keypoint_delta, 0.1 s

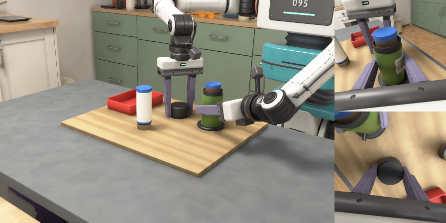R 41 404 1083, 0 100 1, -95 0 -31, 59. L 125 366 1012, -51 31 81, 85 0 53, 57. Base. Camera 431, 0 35 94, 100 -1 0

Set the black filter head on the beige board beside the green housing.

R500500500491499497509500503 L500500500492500495509500506
